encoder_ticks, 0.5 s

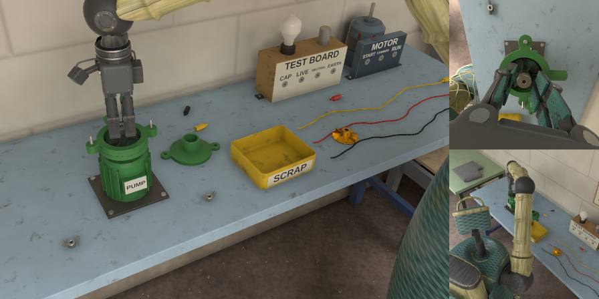R joints 143 -14 36 75 -12 -68 167, 745 220 963, 0 0 -100, 81 -59 0, 38. Torso joints 414. Camera 108 717 1519, 47 -63 -62, -78 -63 5
3673,1890,2455,2899,1910,1278,3950,38,414

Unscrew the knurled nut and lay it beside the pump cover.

3645,1925,2512,2900,1830,1265,3725,12,414
